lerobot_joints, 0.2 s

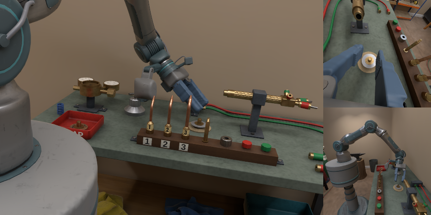R joints 32 61 80 -57 67 -42, 450 -483 72, -52 -58 -63, -74 67 0, 36. Torso joints 247. Camera -398 -164 404, 91 -22 -36, -20 -98 9
{"j1.pos": 31.7, "j2.pos": 61.0, "j3.pos": 79.7, "j4.pos": -56.8, "j5.pos": 66.5, "j6.pos": -42.4, "grip.pos": 40, "t1.pos": 246.6}

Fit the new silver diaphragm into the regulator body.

{"j1.pos": 32.6, "j2.pos": 61.9, "j3.pos": 78.8, "j4.pos": -57.3, "j5.pos": 66.0, "j6.pos": -42.8, "grip.pos": 20, "t1.pos": 246.6}
